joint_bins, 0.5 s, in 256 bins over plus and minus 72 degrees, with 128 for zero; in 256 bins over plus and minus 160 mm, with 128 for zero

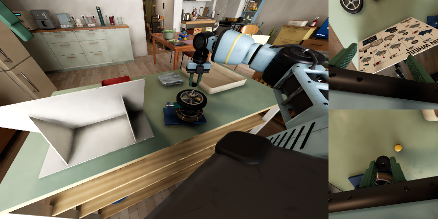R joints -43 116 78 74 97 -94 -135, 549 -512 111, -1 2 -100, -58 -82 -2, 30. L joints 156 -1 -100 25 -59 101 -19, 638 63 390, 18 -22 -96, -77 -64 0, 110. Torso joints 344. Base. Camera 202 -49 429, 59 -43 -68, -59 -81 0

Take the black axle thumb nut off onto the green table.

114 136 118 107 133 149 145 3 128 129 128 130 128 127 129 255 130 128 128 128
